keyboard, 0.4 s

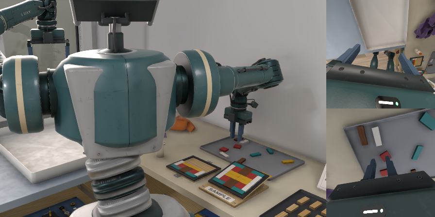R 316 564 1403, -1 100 -1, 66 0 -75, 28. L -403 236 1269, 0 100 0, 95 0 31, 110. Base. Camera 611, 0 30 95, 100 -1 0

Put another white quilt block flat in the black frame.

R> d39 f10 w29
